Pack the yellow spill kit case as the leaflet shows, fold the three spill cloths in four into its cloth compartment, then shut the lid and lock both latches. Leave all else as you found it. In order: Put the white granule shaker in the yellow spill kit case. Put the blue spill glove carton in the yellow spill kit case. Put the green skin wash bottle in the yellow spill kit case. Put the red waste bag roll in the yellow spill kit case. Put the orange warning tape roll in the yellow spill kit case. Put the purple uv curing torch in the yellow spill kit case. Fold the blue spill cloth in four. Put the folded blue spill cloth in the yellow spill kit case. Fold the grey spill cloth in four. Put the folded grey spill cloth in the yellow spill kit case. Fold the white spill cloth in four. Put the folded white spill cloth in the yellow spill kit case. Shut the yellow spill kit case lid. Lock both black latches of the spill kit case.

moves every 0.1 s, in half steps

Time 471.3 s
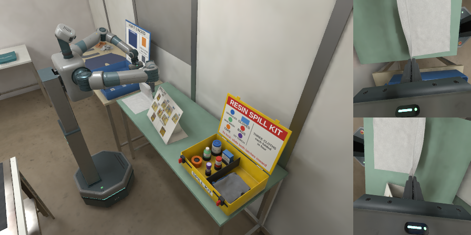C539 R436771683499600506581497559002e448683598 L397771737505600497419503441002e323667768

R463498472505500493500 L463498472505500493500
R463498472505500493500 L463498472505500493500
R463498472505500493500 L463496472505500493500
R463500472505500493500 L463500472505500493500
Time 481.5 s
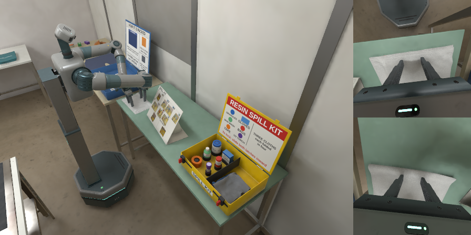C539 R408806704493600494559500419061e432712629 L381806685507600506442499581061e353689745

R498516499 L499516497e486540510
R498508499 L498508499
R496502499502500501500
hold
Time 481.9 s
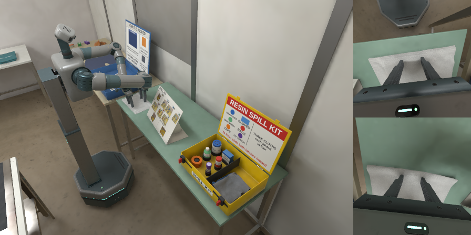C539 R408808704493600495559500419061e431713629 L381808684507600505442500581061e351693746

hold
hold
R498502499500500500492 L498502499500500500492
hold
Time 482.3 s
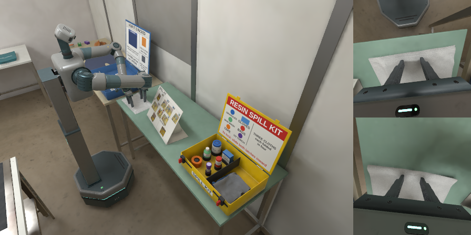C539 R408808704493600495559500419053e431713629 L381808684507600505442500581053e351693747

hold
hold
R499502497500500500493 L498502499500500500493
hold
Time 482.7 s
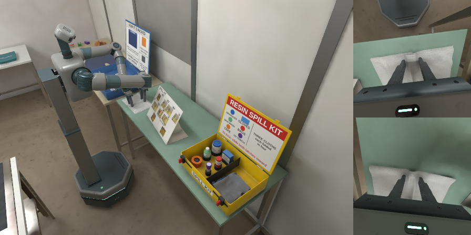C539 R408808704493600495559500419046e431713629 L381808684507600505442500581046e351693747

hold
hold
R497502497500500500493 L498502499502500501493
hold
hold
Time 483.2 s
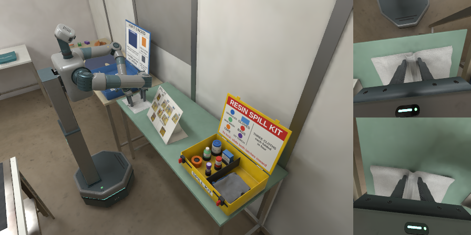C539 R408808704493600495559500419039e431713629 L381808684507600505442500581039e352693746

hold
R499502497499500502493 L497502501500500500493
hold
R499502497500500500493 L497502501500500500493
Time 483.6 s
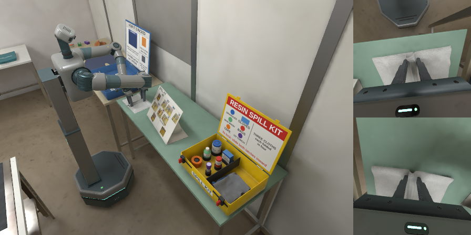C539 R408808704493600495559500419032e431713629 L381808684507600505442500581032e351693746

R499502497500500500500
R499502497500500500493 L498502499501500498493
hold
hold
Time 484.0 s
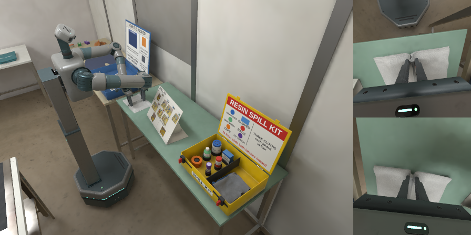C539 R408808704493600495559500419019e431713629 L381808684507600505442500581020e351694747

hold
hold
R498502499500500500492 L498502499500500500492
hold
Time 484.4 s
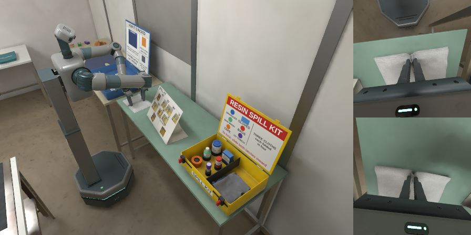C539 R408808704493600495559500419012e431713629 L381808684508600505442500581012e351694747

hold
hold
R499502497500500500494 L498502499500500500494
R499502497500500500494 L498502499500500500494
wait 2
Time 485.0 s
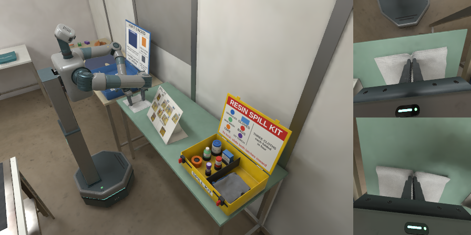C539 R408808704493600495559500419006e431713629 L381808685508600505442500581006e351694747

hold
R499502497500500500490
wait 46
R499498497 L498498499
R499494497 L498494499
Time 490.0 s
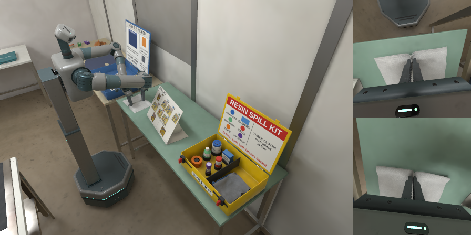C539 R408808704493600495559500419005e431713628 L381807685508600505442500581006e351694747

R499486497e501490504 L498486499
R499476497e503484503 L499476497
R498464499e505476504 L497464497
R499456497 L497456497
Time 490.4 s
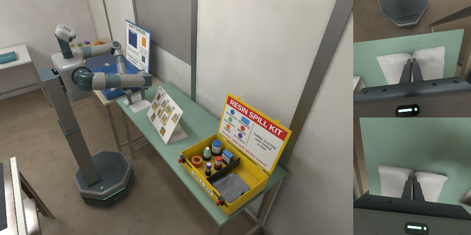C539 R408804704493600495559500419005e432711628 L381804684508600505442500581006e351691747

R499448497 L497452497501498503500
R499446497 L499448497
R498446499 L499446497
R498446499 L499446497
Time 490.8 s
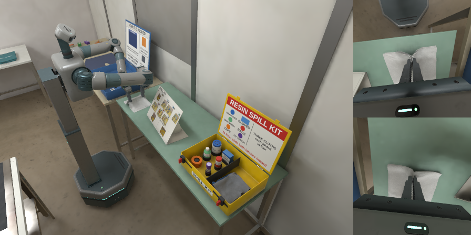C539 R408795704493600496559500419005e434706628 L381795684507600506441499581006e351685748

R498446499 L498446499
R499446497 L498446499
R499444497 L498446499
R498446499 L499448497e494458504
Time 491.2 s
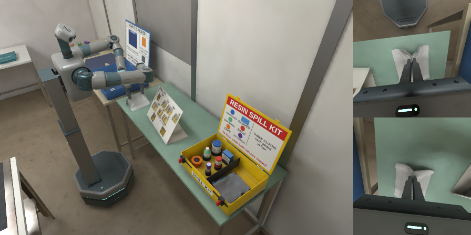C539 R408787704493600495559500419005e436701627 L381787684507600506441499581006e350678749

R498446499 L499448497e495456502
R499446497 L499446497
R499446497 L499446497
R501446498 L499446497
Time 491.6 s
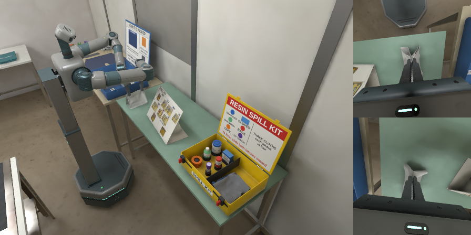C539 R408778704493600496559500419005e437696627 L381778684507600506441499581006e349671749

R501446498497500501500 L499446496
R501446496 L501446496
R504442495 L502444494
R505438493 L505440493
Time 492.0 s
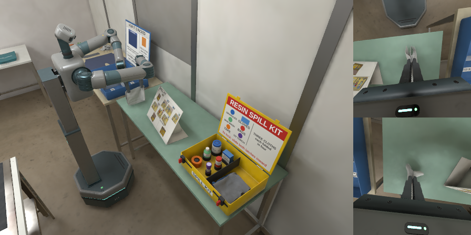C539 R408769703492600494559500419005e438691626 L382769684507600506441499581006e348665749

R508428490 L506430489e491446495
R508420488 L509422486
R512416485500502500500 L512416483
R514414484 L515414482
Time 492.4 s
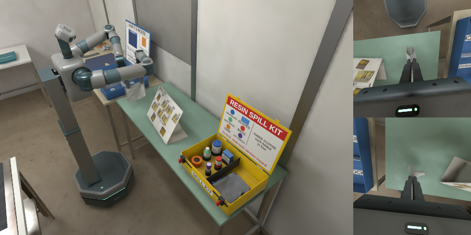C539 R410757702493600495559500419005e439684624 L384757682507600506441499581006e347655748

R517414482 L517414482
R517414482 L517416482
R517414481 L517416482e493448485
R517414481 L517416482
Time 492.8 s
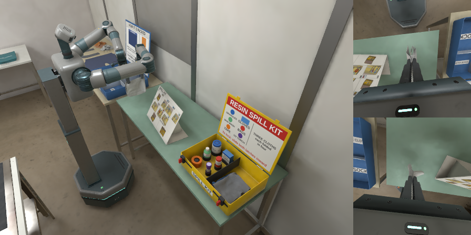C539 R413743699492600495558500419005e441676621 L387743679507600506441499581006e345647745

R517414481 L517414481
R517414482 L517414481
R519416483 L517414481
R517416482 L517416482500502500500
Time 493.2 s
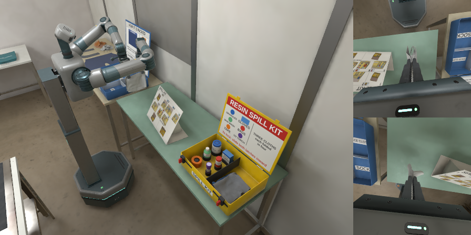C539 R417729696492600495558500419005e441668617 L390729676506600506441499581006e344638742

R517414482 L517416482e492460480
R517414482 L517416482e493458478
R517416482 L515416482
R515420482 L514420484
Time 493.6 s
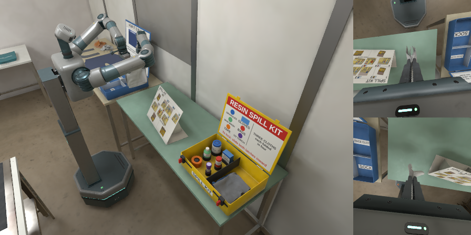C539 R420715693492600495558500419005e441660615 L393715674507600506442499581006e343631739

R513430486 L513430486
R511440487 L510442489
R507456492 L508456490
R505470493 L504470495
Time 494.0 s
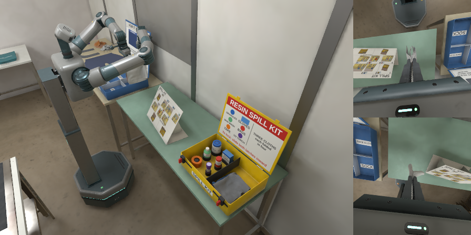C539 R422706691492600495558500419005e441655613 L395706672506600506442499581006e342627736

L499484496
hold
hold
hold
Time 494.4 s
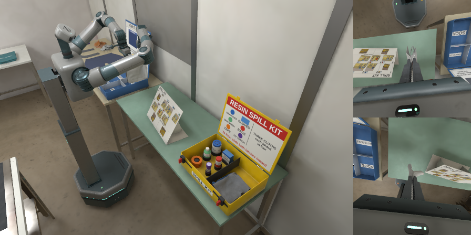C539 R422705691492600494558500419005e441654612 L396705672506600506442499581006e342626736

hold
hold
R496498501
L496498501
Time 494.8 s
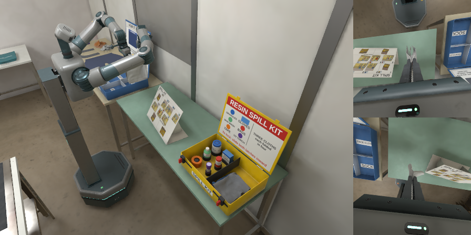C539 R422705691492600494558500419005e441654612 L396705672507600506442499581006e342626736

hold
hold
hold
hold
hold
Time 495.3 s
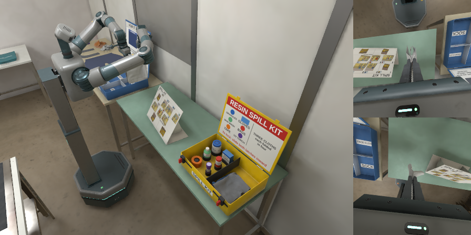C539 R422705691492600494558500419005e440654613 L395705672507600506442499581006e342626736

hold
B500497500
B500492500
B500487500
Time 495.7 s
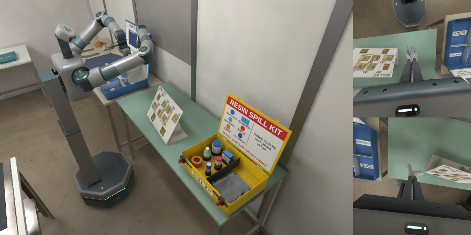C539 R423705690493600494558500419005e441654612 L396705671507600505442500581006e342626735

B500483500
B500479500
B501475500
B501471500
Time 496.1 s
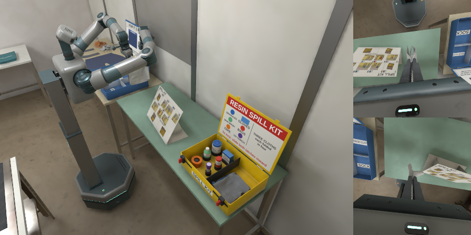C539 R428705683492600494558500419005e446654605 L402705663507600505442499581006e347626728

B501468500
B500464500
B500460499
B500455499
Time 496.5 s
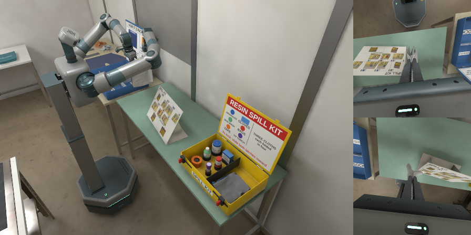C539 R437705670492600494558500419005e455654593 L411705651507600505442499581006e356626717

B501452499
B501449500
B501446500
B501443500
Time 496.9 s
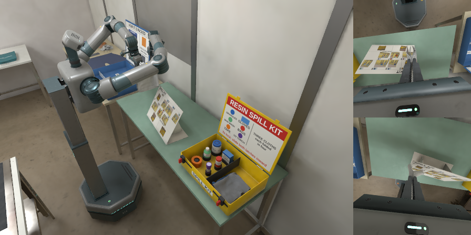C539 R450705653492600494558500419005e467654576 L424705634507600505442499581006e368626700

B501440499
B501437499
B501434500
B501432500
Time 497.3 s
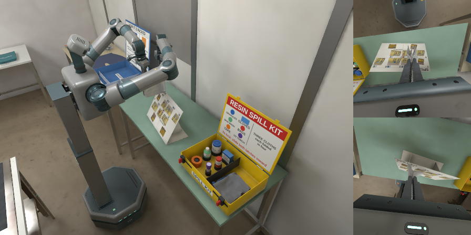C539 R466705632492600494558500419005e482654556 L439705613507600505442499581006e384626679

B501430499
B501428499
B501427500
B501425500
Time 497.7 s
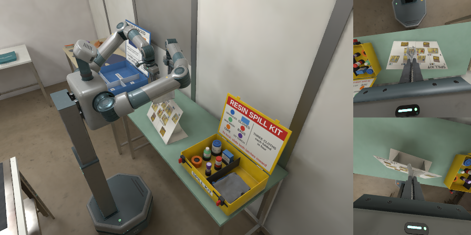C539 R483705608492600494558500418005e499654532 L457705588507600506442499582006e401626656

B501424499
B501423499
B501422499
B501421500
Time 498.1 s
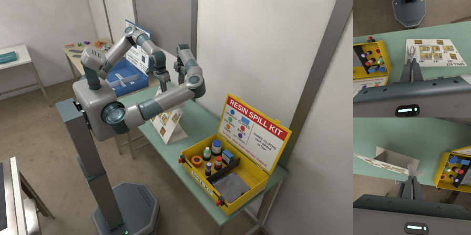C539 R502705582492600494558500418005e518654506 L476705562507600505442499582006e420626630

B501421500
B501421500
B501421499
B501422499
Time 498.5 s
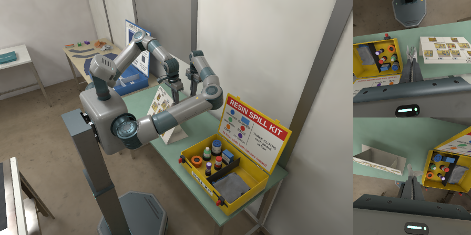C539 R521705555492600495558500418005e537654480 L495705536507600506442499582006e439626604

B501423499
B502423499
B502424500
B501425500
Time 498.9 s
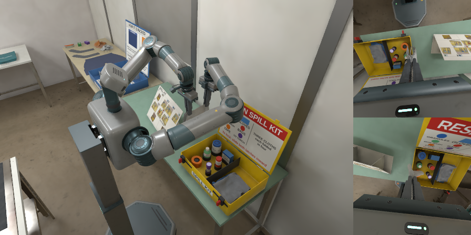C539 R540705530492600495558500418005e556654454 L514705511507600506443499582006e458626578

B501427500
B501429499
B501431499
B500433499
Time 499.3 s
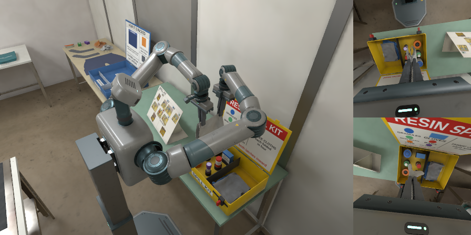C539 R557705506492600495557500418005e573654430 L531705487507600506443499582006e475626554

B501436500
B501438500
R495498502 B501441500
B501444499
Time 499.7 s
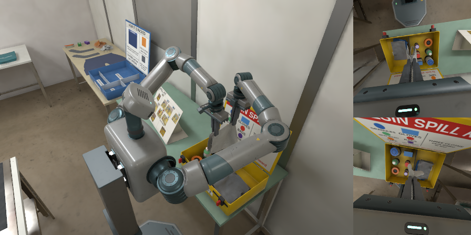C539 R572705486492600495557500418005e588654409 L545705466506600506443499582006e490626533

B501447499
B501450499
B500453500
B500457500
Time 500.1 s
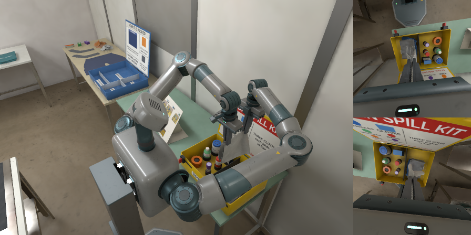C539 R584705469492600495557500418005e600654392 L557705450506600506443499582006e503626517

B501461500
B501465500
B501469500
B500473500
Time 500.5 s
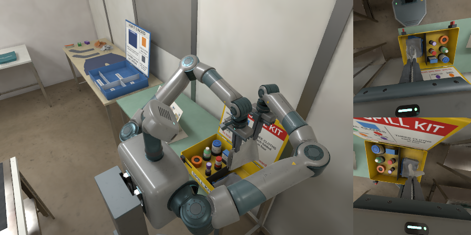C539 R592705458492600495557500418005e609654380 L566705438506600506443499582006e511626505

B500477500
B500480500
R496498501501502498500 B500485500
B500489500
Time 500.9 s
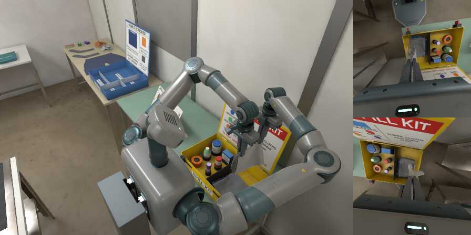C539 R597705451492600495557500418005e614654373 L570705432506600506443499582006e516626498

B500494500
hold
hold
hold
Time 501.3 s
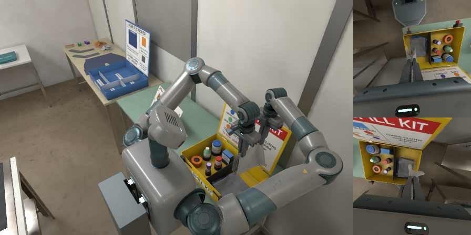C539 R597705451493600495556500417005e614654372 L570705432507600506443499582006e517626496

hold
hold
hold
hold
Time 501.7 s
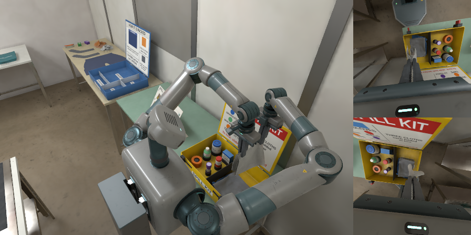C539 R597705451493600495556500417005e614654372 L570705432507600506443499582006e517626496

hold
hold
hold
hold
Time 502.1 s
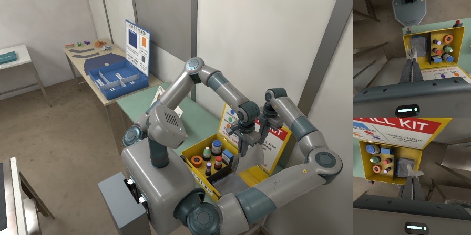C539 R597705451493600495556500417005e614654372 L570705432507600505443499582006e517626496

hold
hold
hold
R499504496 L499504496498500499500
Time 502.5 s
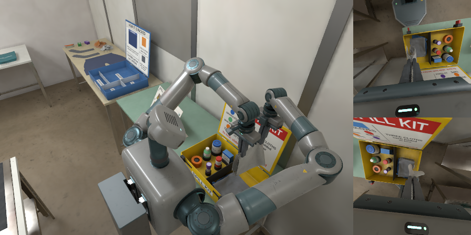C539 R597705451493600495556500417005e614654372 L570705432507600505443499582006e517626496

R501510490497500497500e499492496 L501510490
R509522480495500496500e499486489 L507522479495500496500
R515532469491500495500e501488485 L515534469491500495500
R521546457490500492500 L521548458488500492500
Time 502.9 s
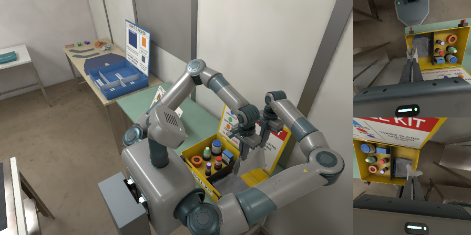C539 R599709448495600492557496418005e615652370 L572709428508600502443503582006e519628496

R526556450488500492500 L525558452486500491500
R530564445487500489500 L527564448485500488500
R530566443484500490500 L527566446485500488500
R530564443485500488500 L527566446485500488500
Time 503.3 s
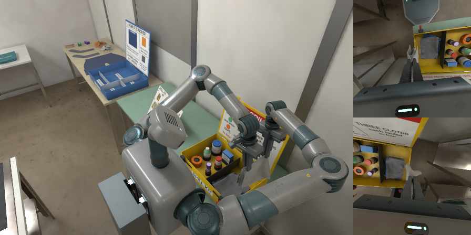C539 R604720439500599484556487418005e617655366 L577720420514599494443513581006e524635496

R528564444485500488500 L525564445485502488500e534552493
R525566447485500488500 L524566449485502488500e531554496
R522570455485500488500 L522570455485502488500e527556501
R516574467484500490500 L515576469484500490500e520562509
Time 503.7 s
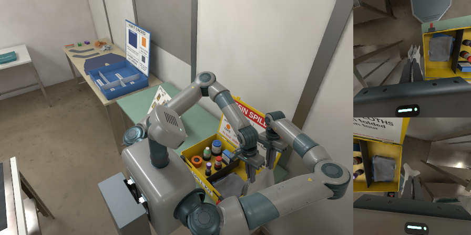C539 R609731430506597476555477420005e619660363 L582731412520597486445523580006e530643494

R508578482486500491500 L508578482486500491500e512564519
R503580492488500492500 L503580492486500491490
R499580497490500492500 L499580496488500492500
R499580497490500492500 L497580497488500492500
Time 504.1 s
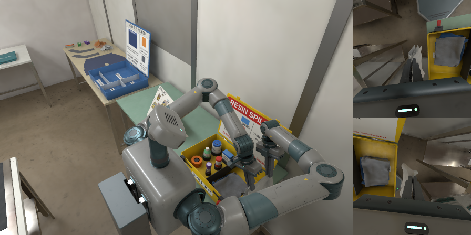C539 R610745429510595469554469422005e619666366 L583745410525595479446531578005e532654497

R499580496490500492500 L498580495490500492500
R499580496488500492500 L498582495490500492500
R499580497490500492500 L499580497490500492500
R495576502490500492500 L495576502490500492500
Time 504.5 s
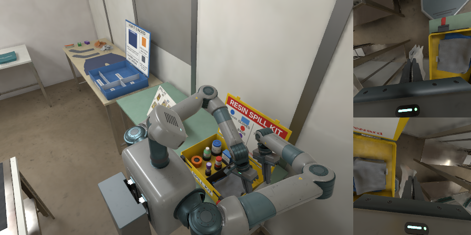C539 R610758428514592463552462424005e618674372 L583758410528592474448538576005e533666500

R490570509492500493500 L490568511490500492500e486566529
R483552519494500494500 L483552519e477552535
R478536528e479524548 L478536528e476530532
R473522535 L474524533498500499500
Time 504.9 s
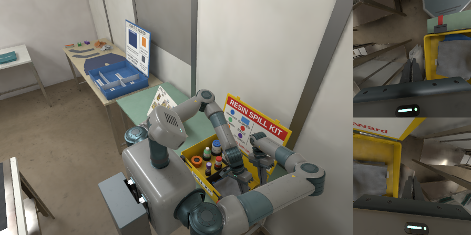C539 R608767431517590460551457425005e616680378 L581767413531590471449542575005e530676505

R472514537 L473514535
R470514536 L470514536
R472514537 L470514536
R472510537 L472512537
